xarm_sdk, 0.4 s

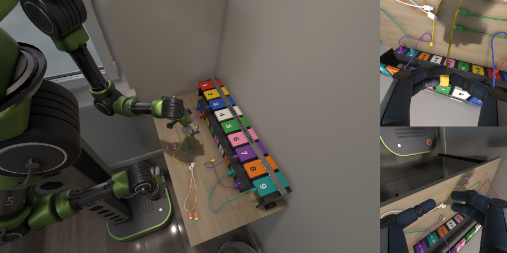R 231 -157 120, 24 53 -81, -1 84 55, 25, tips 0 -22 129, 12 20 130, -12 20 131. L 442 -3 184, 43 -23 -87, 3 97 -24, 9, tips 0 18 128, 12 -4 131, -12 -12 130. Base. Camera 254 -455 910, 20 54 -82, 94 -33 1
right.set_servo_cartesian([230.8, -157.4, 120.1, 146.1, 11.8, 172.5])
right.set_gripper_position(168)
right.move_thumb(0.0, -21.8, 129.4)
right.move_index(11.5, 20.4, 130.4)
right.move_middle(-11.5, 20.1, 130.8)
left.set_servo_cartesian([442.4, -2.9, 183.9, -164.4, 25.0, -174.8])
left.set_gripper_position(59)
left.move_thumb(0.0, 17.6, 128.1)
left.move_index(11.5, -4.4, 131.0)
left.move_middle(-11.5, -12.2, 129.9)
base.move(0.0, 0.0, 0.0)

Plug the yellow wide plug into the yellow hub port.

right.set_servo_cartesian([230.7, -157.7, 120.1, 146.1, 11.8, 172.5])
right.set_gripper_position(167)
right.move_thumb(0.0, -21.9, 129.4)
right.move_index(11.5, 20.4, 130.3)
right.move_middle(-11.5, 19.7, 130.7)
left.set_servo_cartesian([428.0, 47.6, 284.0, -180.9, 47.2, -184.9])
left.set_gripper_position(0)
left.move_thumb(0.0, 14.9, 127.2)
left.move_index(11.5, -0.7, 129.0)
left.move_middle(-11.5, -10.9, 129.3)
base.move(0.2, 0.0, 0.0)
